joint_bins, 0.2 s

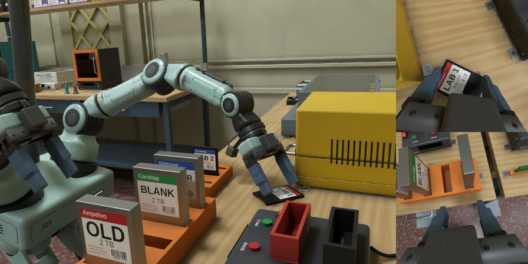R joints 108 42 132 120 110 -63 -147, 329 -326 166, 58 0 -82, 0 -100 0, 58. L joints -2 50 19 58 -32 36 -8, 627 51 32, 54 -30 -79, -48 -88 0, 80. Torso joints 273. Camera 804 -738 382, -42 87 -26, 91 42 -6

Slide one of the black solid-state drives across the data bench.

128 128 128 128 128 128 128 159 131 120 125 146 124 118 137 216 128
